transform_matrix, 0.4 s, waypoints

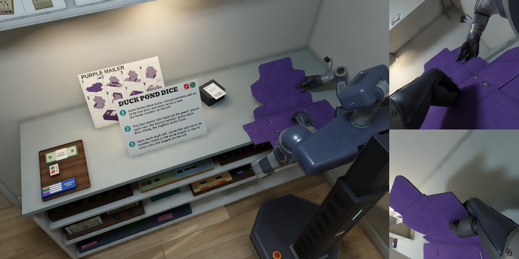R 567 -179 90, -9 98 -19, 80 -4 -60, 0, tips 16 41 124, 20 53 126, 4 53 125, -12 52 122, -28 49 109. L 411 -113 12, 71 -10 -70, -69 10 -71, 0, tips 14 -49 121, 22 -53 126, 3 -51 125, -12 -47 121, -28 -49 110. Base. Camera -450 803 1290, 60 -21 -77, -35 -94 -1
right matrix: 0.595 0.798 -0.090 0.567 0.205 -0.042 0.978 -0.179 0.777 -0.601 -0.189 0.090; gripper: 0.000; thumb: 0.016 0.041 0.124; index: 0.020 0.053 0.126; middle: 0.004 0.053 0.125; ring: -0.012 0.052 0.122; little: -0.028 0.049 0.109
left matrix: -0.144 -0.693 0.706 0.411 -0.990 0.100 -0.104 -0.113 0.002 -0.714 -0.700 0.012; gripper: 0.000; thumb: 0.014 -0.049 0.121; index: 0.022 -0.053 0.126; middle: 0.003 -0.051 0.125; ring: -0.012 -0.047 0.121; little: -0.028 -0.049 0.110
base: 0.000 0.000 0.000

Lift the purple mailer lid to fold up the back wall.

right matrix: 0.479 0.875 -0.075 0.548 0.207 -0.030 0.978 -0.179 0.853 -0.484 -0.195 0.101; thumb: 0.019 0.072 0.108; index: 0.019 0.034 0.117; middle: 0.005 0.043 0.120; ring: -0.011 0.046 0.119; little: -0.027 0.048 0.109
left matrix: -0.141 -0.702 0.698 0.413 -0.990 0.100 -0.100 -0.113 0.000 -0.705 -0.710 0.004; thumb: 0.016 -0.047 0.122; index: 0.021 -0.046 0.124; middle: 0.004 -0.046 0.123; ring: -0.012 -0.046 0.121
